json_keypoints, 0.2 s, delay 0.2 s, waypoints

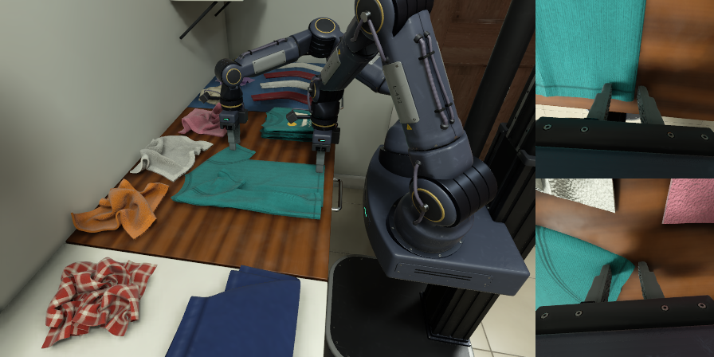R 590 -133 813, 0 5 -100, 0 -100 -5, 36. L 311 -58 814, 0 5 -100, 0 -100 -5, 34. Base. Camera 286 719 1349, 18 -78 -61, -98 -21 -3
{"right": {"points": [589.5, -139.9, 933.3, 589.4, -105.3, 815.0, 589.7, -161.6, 811.9]}, "left": {"points": [311.1, -64.6, 933.6, 311.0, -85.2, 812.3, 310.8, -30.9, 815.3]}, "base": [0.0, 0.0, 0.000]}

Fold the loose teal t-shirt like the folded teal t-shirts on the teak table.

{"right": {"points": [589.5, -139.6, 930.6, 589.5, -108.0, 812.1, 589.7, -158.4, 809.4]}, "left": {"points": [311.2, -64.4, 931.3, 311.2, -83.2, 810.2, 310.9, -32.9, 812.8]}, "base": [0.0, 0.1, 0.000]}
